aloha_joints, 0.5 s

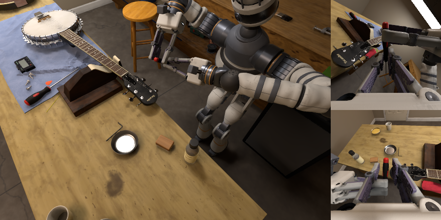R joints 153 40 90 108 -85 -71 -119, 459 -73 240, 69 34 -64, 31 -94 -16, 32. L joints 146 41 67 116 23 -5 140, 424 -65 199, 30 -94 -16, -61 -31 73, 10. Torso joints 398. Camera 780 350 670, -37 -45 -81, -77 63 0
[2.549, 0.709, 1.170, 2.022, 0.403, -0.086, 2.445, 0.08, 2.669, 0.703, 1.571, 1.878, -1.485, -1.236, -2.082, 0.27, 0.398]

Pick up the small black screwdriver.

[2.501, 0.720, 1.226, 2.000, -0.040, -0.117, 1.900, 0.00, 2.718, 0.775, 1.640, 1.970, -1.426, -1.313, -2.048, 0.27, 0.398]
